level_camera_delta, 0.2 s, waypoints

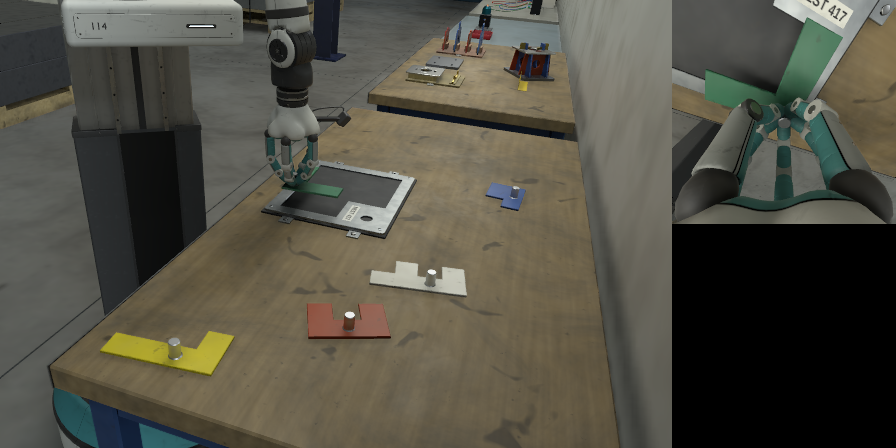R -59 449 1023, 4 100 1, -76 4 -65, 10, tips 0 -12 146, 12 -4 146, 8 11 147, -8 11 147, -12 -4 146. Base. Camera 519, 3 48 88, 100 -6 0

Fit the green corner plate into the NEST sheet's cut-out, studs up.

R500504500500499500519t500528479i464512467m476468466r524468466l534512468
